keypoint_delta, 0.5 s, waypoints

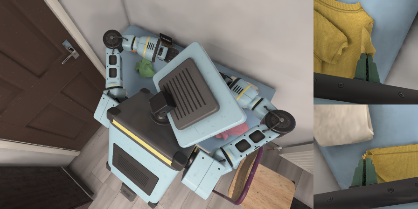R 295 876 475, 24 91 33, -54 41 -74, 3. L 65 825 611, 25 91 33, 53 -42 74, 2. Base. Camera 1746, -10 92 38, 99 10 0

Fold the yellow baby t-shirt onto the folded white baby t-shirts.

R483515477520478526518489522 L467529455519480525516490521 B500500500
